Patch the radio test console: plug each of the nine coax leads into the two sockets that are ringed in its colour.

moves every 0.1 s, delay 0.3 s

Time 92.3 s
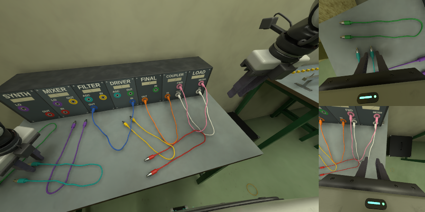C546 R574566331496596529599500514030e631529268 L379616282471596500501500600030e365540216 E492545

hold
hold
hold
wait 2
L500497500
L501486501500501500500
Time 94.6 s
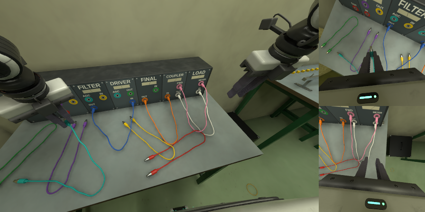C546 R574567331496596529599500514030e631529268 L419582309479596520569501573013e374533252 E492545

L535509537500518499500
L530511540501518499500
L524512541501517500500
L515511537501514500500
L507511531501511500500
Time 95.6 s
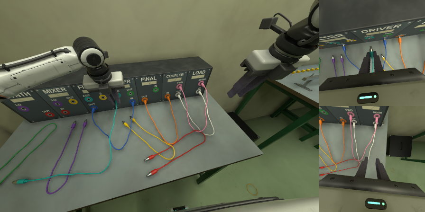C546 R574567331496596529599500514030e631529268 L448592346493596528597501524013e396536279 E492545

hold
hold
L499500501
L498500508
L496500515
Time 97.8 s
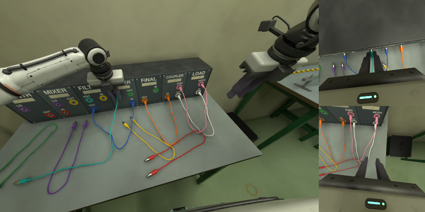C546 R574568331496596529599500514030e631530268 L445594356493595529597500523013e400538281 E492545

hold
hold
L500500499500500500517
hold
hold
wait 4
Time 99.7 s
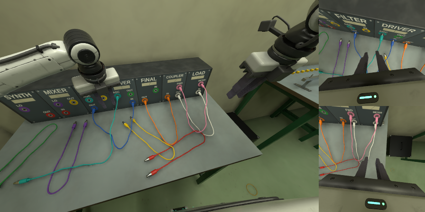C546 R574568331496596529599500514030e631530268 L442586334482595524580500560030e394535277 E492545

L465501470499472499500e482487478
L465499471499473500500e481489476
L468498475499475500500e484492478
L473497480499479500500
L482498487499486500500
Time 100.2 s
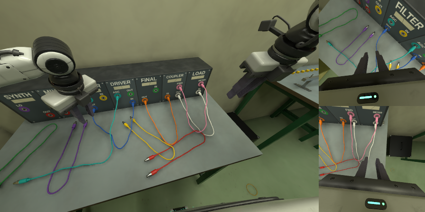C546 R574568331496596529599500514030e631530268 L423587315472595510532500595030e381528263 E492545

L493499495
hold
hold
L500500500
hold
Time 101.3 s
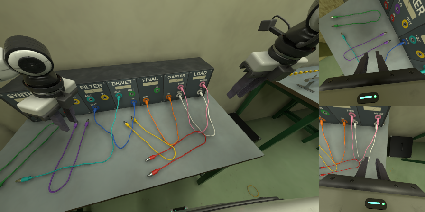C546 R574568332496596529599500514030e631530268 L415586308471596503511500599030e377527257 E492545

hold
hold
hold
L490501490500498500500
L480502480500495500500
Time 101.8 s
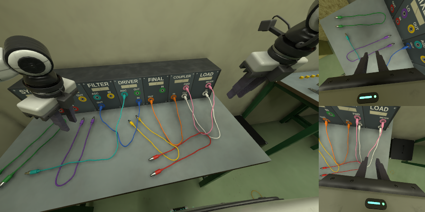C546 R574568331496596529599500514030e631530268 L415586308471596503511500599030e378527257 E492545

L472505473500493500500
L468507469500493500500
L466509467500493500500
L466512466500492500500
L468516468499492500500
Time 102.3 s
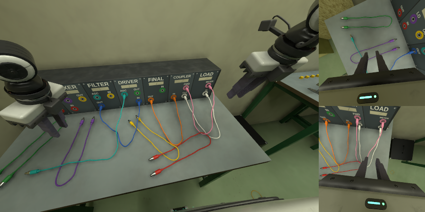C546 R574567331496596529599500514030e631530268 L407587301471596501505500600030e373529249 E492545

L470521470499492500500
L474527474500492500500
L479532479500492500500
L486531487500494501500
L494528494500496501500
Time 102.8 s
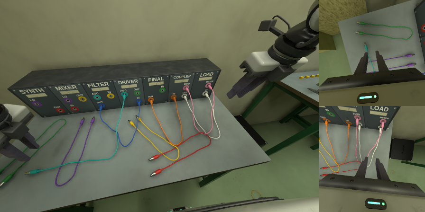C546 R574568331496596529599500515030e631530268 L389595283471596497490500600030e365535223 E492545

L499524498500498500500
L500521500
L500518500
L500514500
L500507500
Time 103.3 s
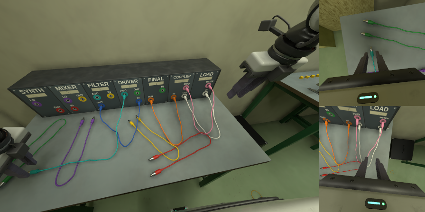C546 R574568331496596529599500514030e631530268 L383611276471596494481500598030e365538215 E492545

hold
L500500500
hold
L500500500500500500470
hold
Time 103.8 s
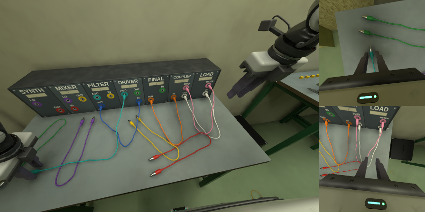C546 R574568331496596529599500514030e631530268 L383617276471596495481500598030e365539216 E492545

hold
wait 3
L500498500
L500487501500501500500
L501474502500504500500
L504462505500513500500
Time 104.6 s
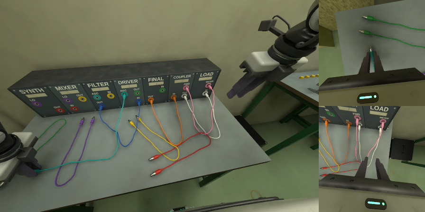C546 R574568331496596529599500514030e631530268 L383617276471596494481500598013e365539216 E492545

L507454510499521500500
L513454518499525500500
L519459525499527500500
L525468531500527501500e503488530
L529477537500526500500e504485535
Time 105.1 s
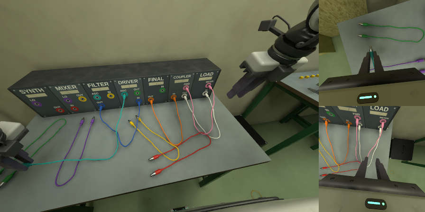C546 R574567332496596529599500514030e631530268 L385599280471596501504500600013e365537216 E492545

L532487541500526500500
L534497542500526500500
L533502543501526500500
L532504543501527499500
L530506545501527499500
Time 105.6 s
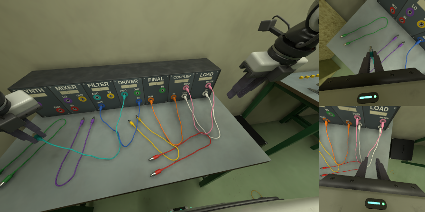C546 R574568331496596529599500514030e631530268 L398585297474596514548501587013e367531232 E492545

L527507547501526499500e514498530
L522508548501526500500e514499527
L517509548501526500500e515502526
L510511542501522500500e513505521
L504510535501517499500e509506514
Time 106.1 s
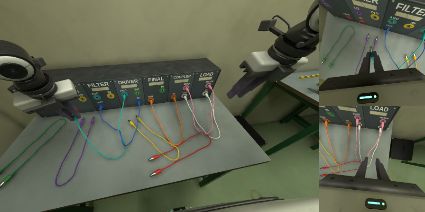C546 R574568332496596529599500514030e631530268 L415588322485596524585501553013e374530252 E492545

L500507526501510499500e507504510
L498505518
L498503509
hold
L499500500
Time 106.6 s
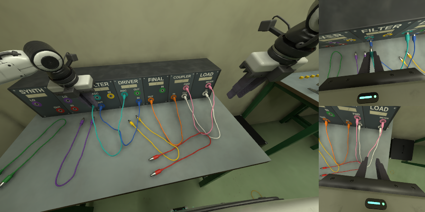C546 R574568331496596529599500514030e631530268 L421593343495596528598500518013e381531263 E492545

hold
L499500501
L498500508
L497500514
L497500517
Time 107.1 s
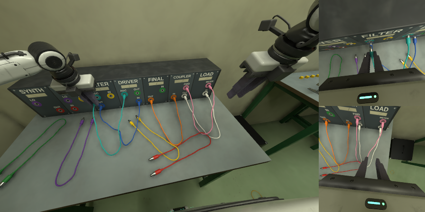C546 R574567331496596529599500514030e631530268 L420593345495596529598500518013e381531264 E492545

L497500516
L497500517501500501500
L496500520
L496500519
L497500514
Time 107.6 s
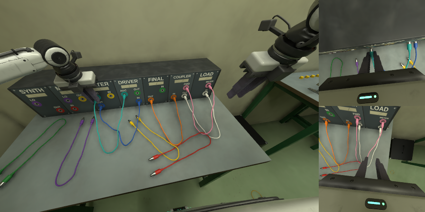C546 R574567332496596529599500514030e631530268 L419594352495596527598500518013e385532268 E492545

L498500507
L499500499
L500499498
hold
hold
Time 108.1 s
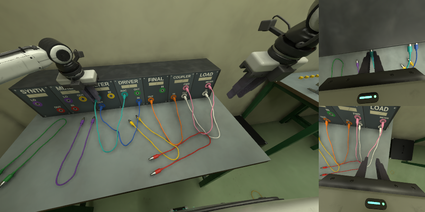C545 R574567332496596529599500514030e631530268 L418594354494596526598501518013e386532270 E492545

hold
L500499499500500500517
hold
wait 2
L501498498
L502491493500501500500
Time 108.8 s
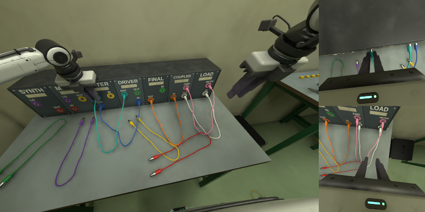C546 R574567331496596529599500514030e631529268 L418594353495596528598500518014e385532268 E492545

L504484486500504500500
L507483482500514500500e490492487
L511486481500524500500e488494484
L513491481500529500500
L515494480500529500500
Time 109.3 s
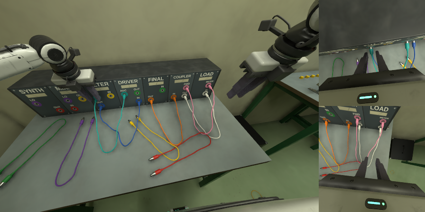C546 R574567331496596529599500514030e631530268 L419590349495596529599500516030e383531266 E492545

L516498479499529499500
L518501480499529499500
L518504480500529500500
L518505480500529500500
L519505481499529500500e500501500
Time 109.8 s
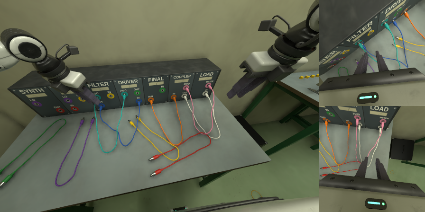C546 R574568332496596529599500514030e631530268 L427585338510595528593500464030e378530258 E492545

L520504482499529500500e502500503
L521503483500529500500e503503505
L521503483500530500500e504504507
L522502484500530500500e505501508
L521503484500529500500
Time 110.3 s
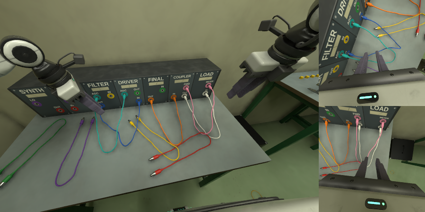C546 R574567331496596529599500514030e631529268 L438587328523596518560500420030e377532257 E492545

L521502484500529500500
L521501485500529500500
L521501485500529500500
L521501486500529500500
L521501486499529500500e515500517
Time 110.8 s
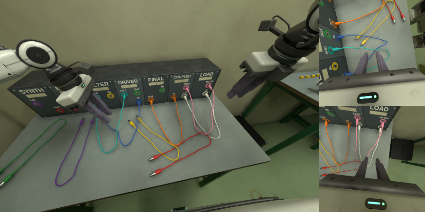C546 R574568331496596529599500514030e631530268 L449588319529596503508501400030e380534262 E492545

L521501485499529500500e515498516
L521500486500529500500
L521500487500529500500
L520500487500528500500
L520500487500528500500
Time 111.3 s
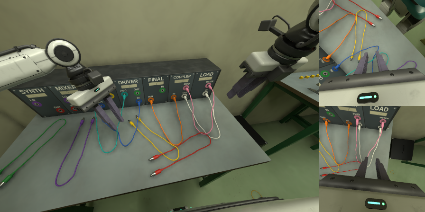C546 R574568331496596529599500514030e631530268 L461589311526596486453500412030e388534271 E492545

L520500487500529500500
L520501488500529499500e525499516
L520502488500529499500e526498515
L519502488500529500500e527498514
L519503489500529500500e528499513
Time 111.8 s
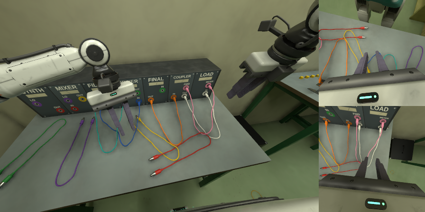C546 R574568331496596529599500514030e631530268 L473589303514596475413500450030e400535281 E492545

L519505489500529500500e529499512
L520506489500528500500e529491510
L519508490500528500500e527491508
L518510491500529499500e527498507
L517512492500529499500e528497506
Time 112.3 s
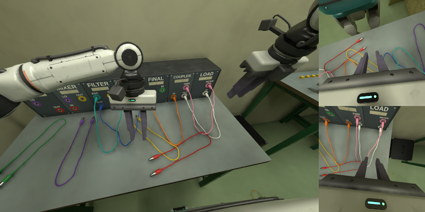C546 R574567331496596529599500514030e631529268 L484590297498596470400500505030e415534289 E492545

L515514493501529500500e526493504
L514516493501529500500e524497503
L511519495500529500500
L508522497499528499500
L505523499500526499500
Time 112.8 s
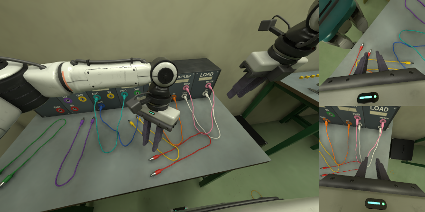C546 R574567331496596529599500514030e631529268 L493597292483596476418500557030e431530293 E492545

L503524500500523500500
L502523500500513500500
L500521500
L500517500e501505500
L500514500
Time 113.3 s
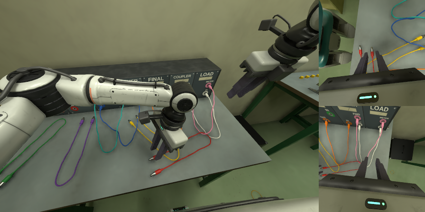C546 R574567331496596529599500514030e631529268 L497608291473595487457500590030e441536294 E492545

L500507500
L500502500
hold
L500500500
L500500500500500500470
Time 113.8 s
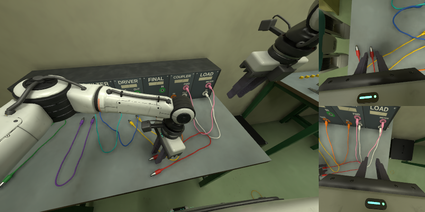C546 R574567331496596529599500514030e631529268 L497617290473596488460500592030e442539294 E492545

hold
hold
hold
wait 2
L500496500
L499479500
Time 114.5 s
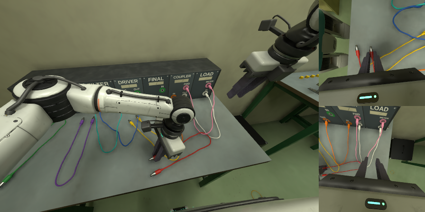C546 R574567331496596529599500514030e631529268 L497617291473596488460500592013e442539294 E492545

L499460501
L498448501
L497442500500499500500e495466497
L496441499500491500500e494454493
L495441498499480501500e492457491
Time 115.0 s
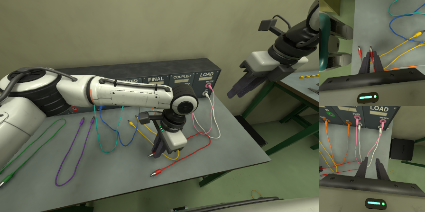C546 R574567331496596529599500514030e631529268 L497605291474596488460500592013e441535294 E492545

L495441497499473501500e490457487
L494442497500469500500e487457484
L493442496500467500500e484464484
L491442496499467500500e483471484
L489443496498467499500e481473482
